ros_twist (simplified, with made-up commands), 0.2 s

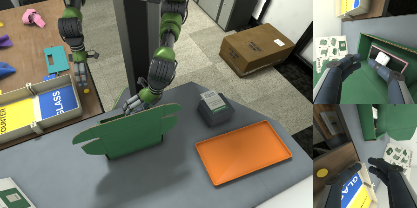R 368 -91 133, 70 35 -62, 55 28 79, 15, tips 0 -17 146, 12 16 147, -12 15 146. L 454 162 140, 54 -58 -61, -47 40 -79, 15, tips 0 17 145, 12 -16 147, -12 -16 146. Base. Camera 806 385 821, -52 -17 -84, -30 95 0

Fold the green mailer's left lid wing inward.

right_twist: {linear: {x: -0.003, y: 0.004, z: 0.001}, angular: {x: 0.00, y: 0.00, z: 0.00}}
right_gripper: {position: 0.015}
right_thumb: {thumb_x: 0.000, thumb_y: 0.000, thumb_z: 0.000}
right_index: {index_x: 0.000, index_y: 0.000, index_z: 0.000}
right_middle: {middle_x: 0.000, middle_y: 0.000, middle_z: 0.000}
left_twist: {linear: {x: -0.002, y: 0.004, z: 0.000}, angular: {x: 0.00, y: 0.00, z: 0.00}}
left_gripper: {position: 0.015}
left_thumb: {thumb_x: 0.000, thumb_y: 0.000, thumb_z: 0.000}
left_index: {index_x: 0.000, index_y: 0.000, index_z: 0.000}
left_middle: {middle_x: 0.000, middle_y: 0.000, middle_z: 0.000}
cmd_vel: {linear: {x: 0.011, y: -0.021}, angular: {z: 0.15}}
